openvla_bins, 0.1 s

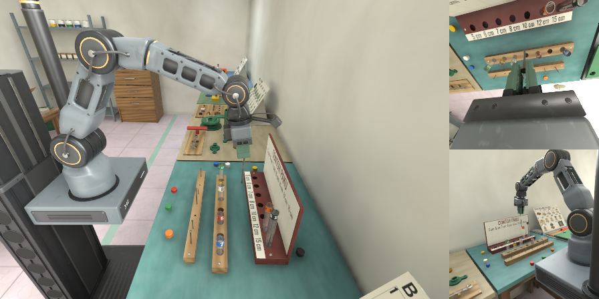R 57 9 642, 14 86 50, 1 50 -87, 10. Base. Camera 1388, 2 -87 -50

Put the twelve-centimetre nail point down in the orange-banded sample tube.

142 133 116 128 128 128 20 128 128 128
